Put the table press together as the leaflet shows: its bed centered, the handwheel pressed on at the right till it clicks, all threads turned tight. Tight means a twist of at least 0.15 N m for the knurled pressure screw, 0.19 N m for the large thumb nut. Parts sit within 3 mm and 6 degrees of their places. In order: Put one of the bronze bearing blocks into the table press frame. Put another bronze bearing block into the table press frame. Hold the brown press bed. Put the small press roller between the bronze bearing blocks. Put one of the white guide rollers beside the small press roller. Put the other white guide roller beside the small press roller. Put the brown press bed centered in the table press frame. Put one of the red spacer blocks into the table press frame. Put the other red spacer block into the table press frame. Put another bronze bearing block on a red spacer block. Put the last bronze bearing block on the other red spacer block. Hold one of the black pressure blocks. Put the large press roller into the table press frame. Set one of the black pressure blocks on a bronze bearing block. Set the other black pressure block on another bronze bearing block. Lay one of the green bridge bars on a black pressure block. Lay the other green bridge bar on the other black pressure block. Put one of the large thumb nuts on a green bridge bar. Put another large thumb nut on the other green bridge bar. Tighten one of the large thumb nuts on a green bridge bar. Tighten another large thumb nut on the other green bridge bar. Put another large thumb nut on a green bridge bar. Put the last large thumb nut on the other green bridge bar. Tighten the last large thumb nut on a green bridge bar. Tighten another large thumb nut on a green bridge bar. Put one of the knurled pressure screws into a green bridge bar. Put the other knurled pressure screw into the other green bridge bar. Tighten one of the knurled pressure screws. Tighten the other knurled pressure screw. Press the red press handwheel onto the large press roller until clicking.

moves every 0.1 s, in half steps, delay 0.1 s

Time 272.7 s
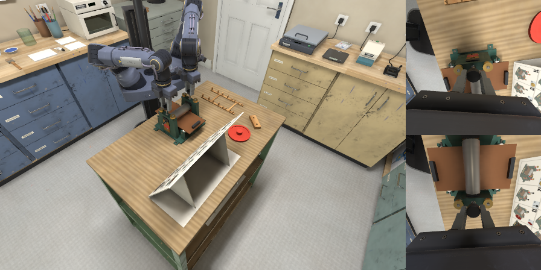C548 R463650430500600500581500441029e392603461 L488650462499600500563500422029e489576539

R499498503500548500500 L499498503500548500500
R499498503498576501500 L499498503498576501500
R499498503498596501500 L499498503498596501500
R499498503500604500500e503494507 L499498503498604501500
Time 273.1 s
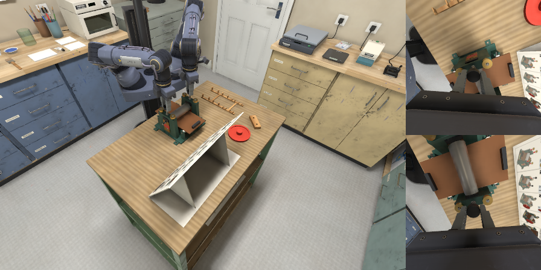C548 R463650430499600499549500413029e392601462 L488650462499600500525500403029e491577540

R499498503499606498500 L499498503498606501500
R499498503497606499500 L499498503497606499500e528514498
R497498504498606501500 L499498503497606499500
R497498504498608501500 L498498501498608501500
